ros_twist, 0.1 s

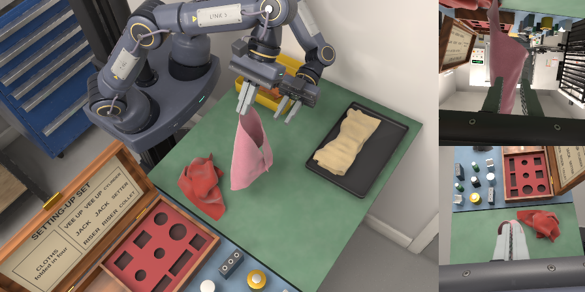R 524 -120 395, 0 -57 -82, -100 0 0, 2. L 535 31 202, 7 -98 -21, 100 7 0, 24. Camera 889 -548 1091, -41 38 -83, 78 62 -10

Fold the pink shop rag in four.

right_twist: {linear: {x: 0.000, y: 0.000, z: 0.000}, angular: {x: 0.00, y: 0.00, z: 0.00}}
right_gripper: {position: 0.000}
left_twist: {linear: {x: 0.000, y: 0.000, z: 0.000}, angular: {x: 0.00, y: 0.00, z: 0.00}}
left_gripper: {position: 0.024}
